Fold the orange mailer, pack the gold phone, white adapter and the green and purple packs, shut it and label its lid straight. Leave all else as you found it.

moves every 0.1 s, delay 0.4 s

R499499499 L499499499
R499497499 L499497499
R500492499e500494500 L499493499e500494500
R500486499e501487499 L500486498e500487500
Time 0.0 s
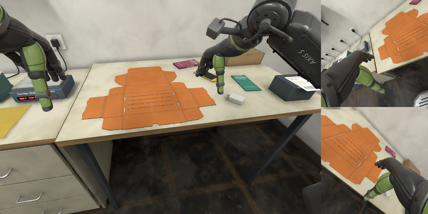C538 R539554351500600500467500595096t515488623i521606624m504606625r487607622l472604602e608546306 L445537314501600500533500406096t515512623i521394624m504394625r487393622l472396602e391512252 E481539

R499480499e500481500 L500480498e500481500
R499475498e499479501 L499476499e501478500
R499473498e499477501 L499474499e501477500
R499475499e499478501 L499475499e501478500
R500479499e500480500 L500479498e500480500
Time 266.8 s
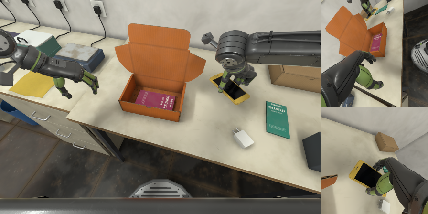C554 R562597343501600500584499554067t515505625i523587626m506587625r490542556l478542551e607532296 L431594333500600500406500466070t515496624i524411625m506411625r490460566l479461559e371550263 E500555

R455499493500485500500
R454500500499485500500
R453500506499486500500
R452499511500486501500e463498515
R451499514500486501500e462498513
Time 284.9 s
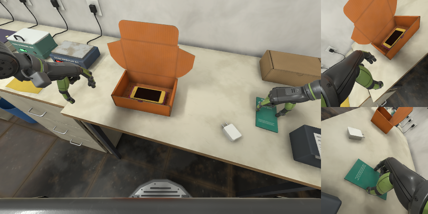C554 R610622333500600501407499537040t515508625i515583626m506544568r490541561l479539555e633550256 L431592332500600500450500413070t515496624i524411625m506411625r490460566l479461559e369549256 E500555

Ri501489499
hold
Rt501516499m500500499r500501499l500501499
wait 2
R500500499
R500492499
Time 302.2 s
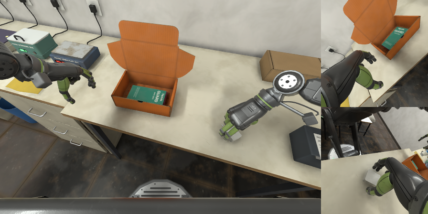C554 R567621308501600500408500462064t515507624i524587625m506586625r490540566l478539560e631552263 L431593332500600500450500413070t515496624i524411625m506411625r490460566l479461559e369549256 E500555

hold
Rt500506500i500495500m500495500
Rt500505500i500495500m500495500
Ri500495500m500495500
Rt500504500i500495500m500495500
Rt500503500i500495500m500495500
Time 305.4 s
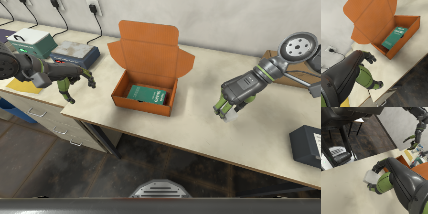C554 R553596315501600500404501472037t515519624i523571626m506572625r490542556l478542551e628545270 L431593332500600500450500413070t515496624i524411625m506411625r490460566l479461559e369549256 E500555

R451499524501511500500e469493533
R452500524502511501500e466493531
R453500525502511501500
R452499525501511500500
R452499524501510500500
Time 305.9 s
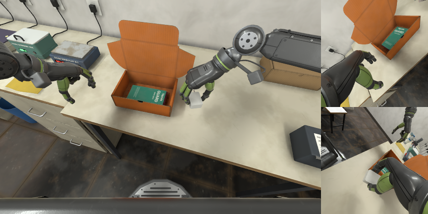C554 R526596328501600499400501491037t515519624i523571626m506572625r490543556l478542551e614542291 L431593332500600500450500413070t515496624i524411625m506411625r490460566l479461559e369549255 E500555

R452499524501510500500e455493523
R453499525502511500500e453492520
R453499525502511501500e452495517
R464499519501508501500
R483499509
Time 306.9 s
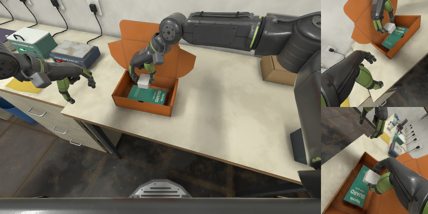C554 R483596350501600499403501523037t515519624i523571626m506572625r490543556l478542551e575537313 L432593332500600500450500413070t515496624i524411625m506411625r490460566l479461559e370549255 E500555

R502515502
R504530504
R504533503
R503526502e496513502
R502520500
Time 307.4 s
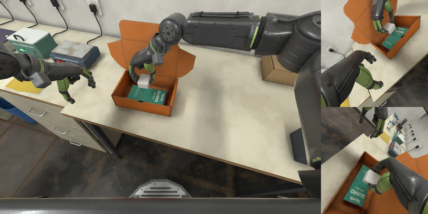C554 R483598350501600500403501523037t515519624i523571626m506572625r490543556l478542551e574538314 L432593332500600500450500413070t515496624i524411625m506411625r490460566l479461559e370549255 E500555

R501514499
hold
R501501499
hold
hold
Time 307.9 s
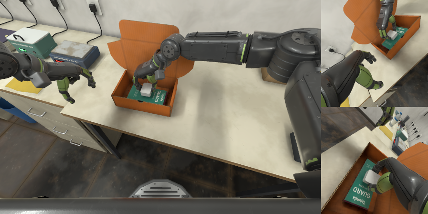C554 R483612352500600500403501524037t515519624i523571626m506572625r490543556l478542551e573545314 L432592332500600500450500413070t515496624i524411625m506411625r490460566l479461559e370549255 E500555

hold
hold
R502498499
hold
hold
R501498499t500515497i500493498m500494498
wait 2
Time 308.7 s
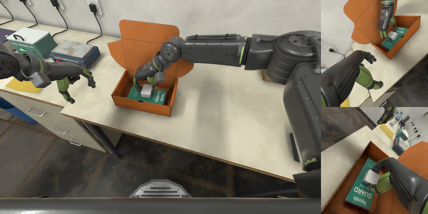C554 R484613352501600500403501524037t515519624i523571626m506572625r490543556l478542551e573546314 L432592332500600500450500413070t515496624i524411625m506411625r490460566l479461559e370549255 E500555

R501501499
R501503499
R501504499
R501504499
R501499499
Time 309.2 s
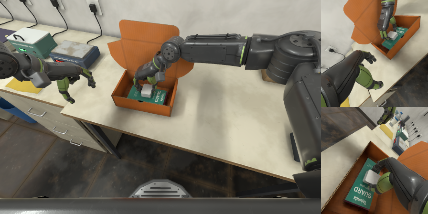C554 R484613352500600500403500524037t514519624i524571625m507572625r490543556l478542551e573546314 L432592332500600500450500413070t515496624i524411625m506411625r490460566l479461559e370549255 E500555

hold
R501499499
hold
Rt502515497m499493499
hold
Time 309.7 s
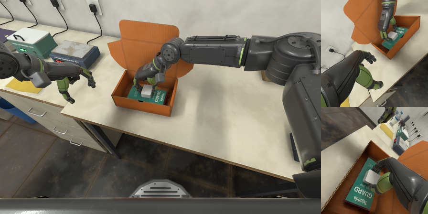C554 R484613352500600500403500523037t514519624i524571625m507572625r490543556l478542551e573547315 L432592332500600500450500413070t515496624i524411625m506411625r490460566l479461559e369549255 E500555

Rt502512498i499495499m499494499
Rt500504499i500498499m500498499
Rt499499500i500501500m501501500
Rt499497500i500503500m501503500
Rt500496500i500505500m500505500
Rt500494500i500507500m500507500r500498503l500499501
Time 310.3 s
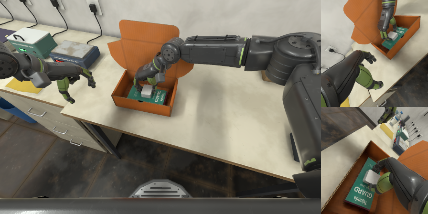C554 R484613352500600500403500524037t515519624i524571625m506572626r490543556l478542551e573547314 L432592332500600500450500413070t515496624i524411625m506411625r490460566l479461559e370549255 E500555

Rt500497500r500498506l501498505
Rm500503500r500498506l500498504
Rt501501500r500500503l501498506
Rr500500502
Rr500500502l501500504
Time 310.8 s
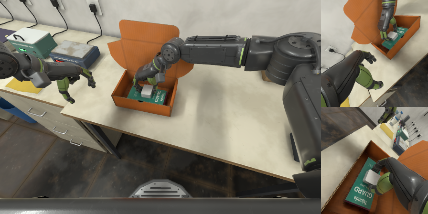C554 R484613352500600500403500524047t514515624i524577625m507577625r490542556l478542551e573547314 L432592332500600500450500413070t515496624i524411625m506411625r490460566l479461559e370549255 E500555

Rr500499503l500500502
Rr500500502
Rr500500502
R501494499
R501486498
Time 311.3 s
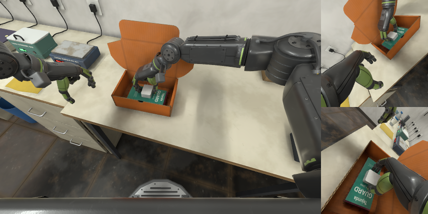C554 R484613352500600500403500524051t515514624i524580625m507580625r490540565l479539559e573547314 L432592332500600500450500413070t515496624i524411625m506411625r490460566l479461559e370549255 E500555

R501469497
R502455494500501501500t500505500i500495500m500495500
R509450492501505504500e518471492
R517452490501509506500t500505500m500495500e527472488
R525455489501512508500t500504500i500496500m500496500e536473482
R529459488501515510500i499499500m500498499
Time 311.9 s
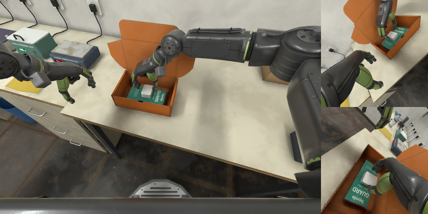C554 R484605351500600500403500524051t515514624i524580625m507580625r490540566l479539559e574543314 L432592332500600500450500413070t515496624i524411625m506411625r490460566l479461559e370549255 E500555

R531460488500516510500i500498500m500498500
R531460487500516510500t500504499i499498500m500497499
R531460487501516511500t500501500i500499500m500499500
R531460487501516511500t500504500i500499500m500498500e535486466
R530460488501516510500t500499500m500501500
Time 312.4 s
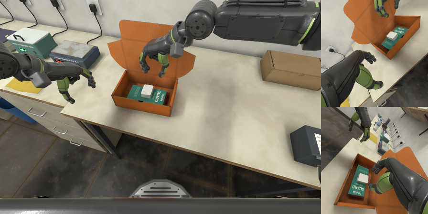C554 R494581346487599503411487543038t515520624i524573625m507573625r490540566l479539559e590529306 L432592332500600500450500413070t515496624i524411625m506411625r490460566l479461559e369549255 E500555

R526462490501516510500
R519467495501515510500m500501500
R513471500501516511500i500501500
R504476506500516511500
R496480511501516510500
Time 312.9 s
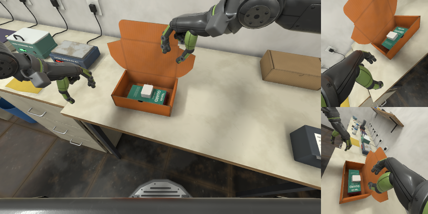C554 R510560340470595511431471566033t515523624i524572625m507571625r490540566l479539559e610521289 L431592332500600500450500413070t515496624i524411625m506411625r490460566l479461559e369549255 E500555

R487486517501516509500
R480491522501516510500
R472495526501516511500
R467497529502517511500e463498533
R465499531502517511500
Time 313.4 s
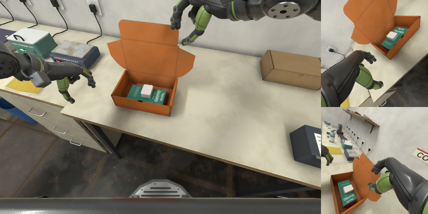C554 R512546344458588523459459582036t515522624i524573625m507572625r490540566l479539559e614519283 L431592332500600500450500413070t515496624i524411625m506411625r490460566l479461559e369549256 E500555

R466499530502516510500
R478499519502510507500
R492499506501504503500
hold
hold
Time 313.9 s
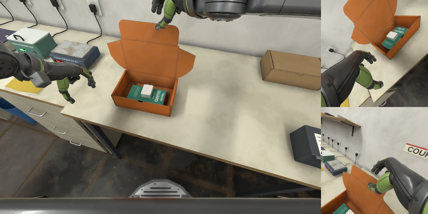C554 R493545361450578539496454588036t515522624i524573625m507572625r490540566l479539559e593518301 L432592332500600500450500413070t515496624i524411625m506411625r490460566l479461559e369549255 E500555

hold
hold
R500500500
hold
hold
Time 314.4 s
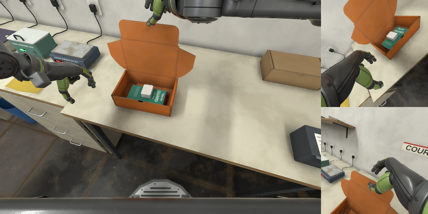C554 R491545363450576541501453588036t515522624i524573625m507572625r490540566l479539559e590519303 L432592332500600500450500413070t515496624i524411625m506411625r490460566l479461559e369549255 E500555

hold
B500503496
R501499499 B499513484
B499526468
B499539453
B499546445
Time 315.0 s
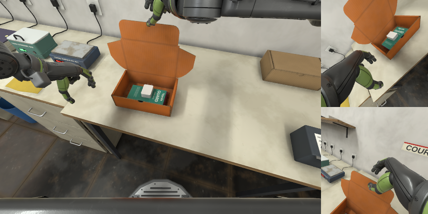C554 R491545363450576541500453588036t515522624i524573625m507572625r490540566l479539559e590519302 L432592332500600500450500413070t515496624i524411625m506411625r490460566l479461559e369549256 E500555

B499546444
B499539451
B499528465
B500513483
hold
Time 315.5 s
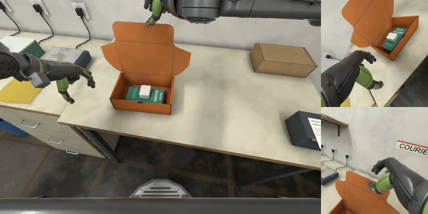C554 R490545363450576541501453588036t515522624i524573625m507572625r490540566l479539559e589519303 L431592332500600500450500413070t515496624i524411625m506411625r490460566l479461559e368549255 E500555

hold
hold
hold
hold
hold
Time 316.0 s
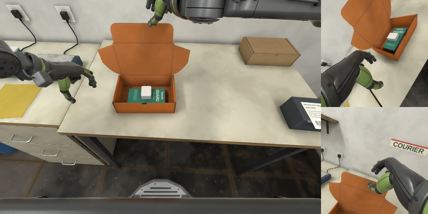C554 R492545364450576541501453588036t515522624i524573625m507572625r490540566l479539559e592520302 L433592332500600499450500413070t515496624i524411625m506411625r490460566l479461559e370549256 E500555

hold
hold
R503507509t500502500i500497500m500497500 L499489512498496494500t500496500i500503500m500504500
R502514518500499500500t500504500i500496500m500496500 L496479525496493487500t500487500i500512500m500512500
R501518517i500496500m500496500 L494475532495491484500m500512500
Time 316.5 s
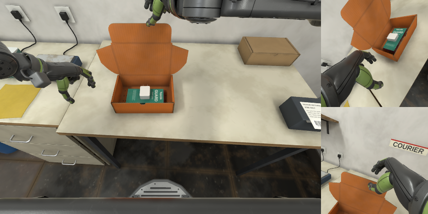C554 R491545363450576541500453588036t515522624i524573625m507572625r490540566l479539559e591519303 L432592332500600500450500413070t515496624i524411625m506411625r490460566l479461559e370549255 E500555

R501517509t500500501i500501500m499500500 L494476531495491485500t500488500i500512500m500512500
R501516502t500504500i500498500m500498500r500500499 L495476530495491485500t500492500i500505500m500505500
R502514499t500503500i500496500m500496500r499500500 L496476529495491485500t500498500i500505500m500505500
R502508498t500505500i500496500e499502501 L497477529495491484500t500498500i500503500m500503500
Rt500504500i500496500m500496500r500500501e499498500 L498479530495491484500i499502500m500501500
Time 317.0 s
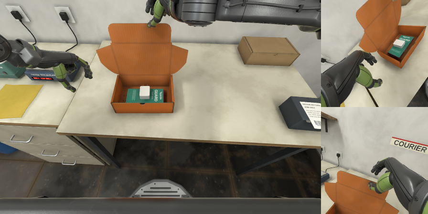C554 R491550369449576540500453588029t515525624i524569625m507569625r490540566l479539559e589523305 L430586341516599495458502409051t515486624i524420626m506420625r490460566l479461559e370548259 E500555

Rt500504500i500496500m500496500 L501483531496490485500t501493499i499504499m500504499r500499499l500500499
Rt500504500i500496500m500496500 L505488531496490485500t500498500i500502500m500502500r500499500l501500500
Rt500504500i500496500m500496500 L510493530495491485500t501493499i500504499m500504499r500500499l500500499
Rt500504500i500496500m500496500 L513495529495492486500t500502500i500499500m500499500r500500501l500500501e512501521
Rt500504500i500496500m500496500 L509497518497494491500e508499512
